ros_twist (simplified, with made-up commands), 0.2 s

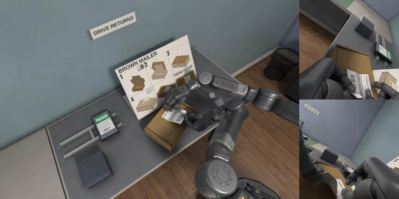R 686 -32 910, 16 63 -76, 38 67 64, 1, tips 16 36 124, 15 61 125, 6 43 74, -10 40 66, -22 39 60. L 601 -35 927, 90 -6 -43, 11 -93 36, 0, tips 6 -41 122, 19 -42 120, 6 -44 74, -10 -40 66, -21 -39 59. Base. Camera 435 330 1644, 41 -39 -82, -77 -64 -8

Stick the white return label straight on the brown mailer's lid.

right_twist: {linear: {x: 0.000, y: 0.000, z: 0.000}, angular: {x: 0.00, y: 0.00, z: 0.00}}
right_gripper: {position: 0.014}
right_thumb: {thumb_x: -0.004, thumb_y: -0.009, thumb_z: 0.000}
right_index: {index_x: 0.000, index_y: 0.000, index_z: 0.000}
right_middle: {middle_x: 0.000, middle_y: 0.000, middle_z: 0.000}
right_ring: {ring_x: 0.000, ring_y: 0.000, ring_z: 0.000}
right_little: {little_x: 0.000, little_y: 0.000, little_z: 0.000}
left_twist: {linear: {x: -0.046, y: 0.000, z: 0.023}, angular: {x: 0.00, y: 0.00, z: 0.00}}
left_gripper: {position: 0.019}
left_thumb: {thumb_x: 0.017, thumb_y: 0.026, thumb_z: 0.003}
left_index: {index_x: -0.004, index_y: -0.047, index_z: -0.005}
left_middle: {middle_x: 0.000, middle_y: 0.000, middle_z: 0.000}
left_ring: {ring_x: 0.000, ring_y: 0.000, ring_z: 0.000}
left_little: {little_x: 0.000, little_y: 0.000, little_z: 0.000}
cmd_vel: {linear: {x: 0.000, y: 0.000}, angular: {z: 0.00}}
